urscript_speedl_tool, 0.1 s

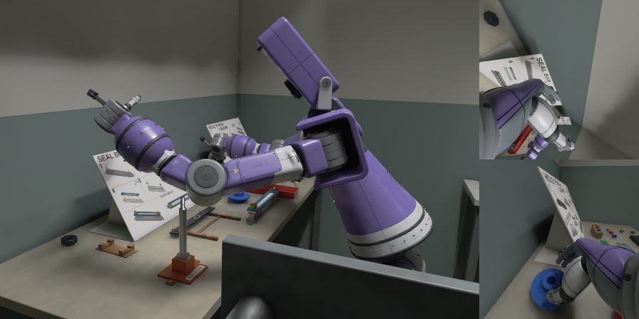R -136 461 1853, -44 85 30, 45 -8 89, 58, tips 15 10 124, 24 83 126, 6 83 125, -10 40 66. L -326 123 1175, 25 -34 91, 47 -78 -42, 84, tips 15 3 125, 24 -96 126, 6 -97 126, -10 -40 66. Base. Camera 533, 1 22 98, 100 -2 0

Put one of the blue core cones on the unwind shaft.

speedl(in_tool([-0.001, 0.001, 0.087, 0.00, 0.00, 0.00]), a=5) # right
rq_move(112) # right
set_thumb([0.000, -0.034, 0.000]) # right
set_index([0.000, 0.035, -0.010]) # right
set_middle([0.000, 0.033, 0.000]) # right
set_ring([0.000, 0.000, 0.000]) # right
speedl(in_tool([0.000, 0.000, 0.000, 0.00, 0.00, 0.00]), a=5) # left
rq_move(32) # left
set_thumb([0.000, 0.000, 0.000]) # left
set_index([0.000, 0.000, 0.000]) # left
set_middle([0.000, 0.000, 0.000]) # left
set_ring([0.000, 0.000, 0.000]) # left
set_base([0.000, 0.000, 0.00])
